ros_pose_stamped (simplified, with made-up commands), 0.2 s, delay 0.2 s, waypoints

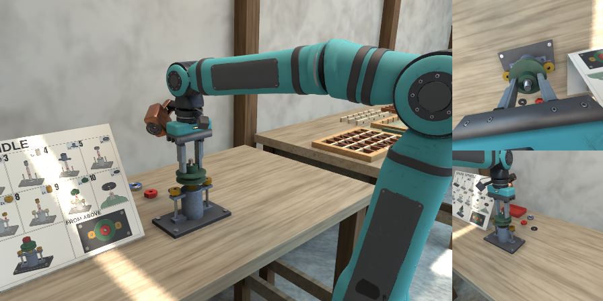R 481 120 157, 0 0 -100, -14 99 0, 40. Base. Camera -325 541 489, 80 -52 -31, -55 -84 0
pose: {position: {x: 0.4814, y: 0.1201, z: 0.1571}, orientation: {x: 0.071, y: -0.997, z: 0.001, w: 0.001}}
gripper: {position: 0.0401}
base: {forward: 0.0000, left: 0.0000, turn_left: 0.000}

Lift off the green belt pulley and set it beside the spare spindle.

pose: {position: {x: 0.4814, y: 0.1201, z: 0.1761}, orientation: {x: 0.079, y: -0.997, z: 0.001, w: 0.001}}
gripper: {position: 0.0004}
base: {forward: -0.0005, left: 0.0005, turn_left: 0.000}
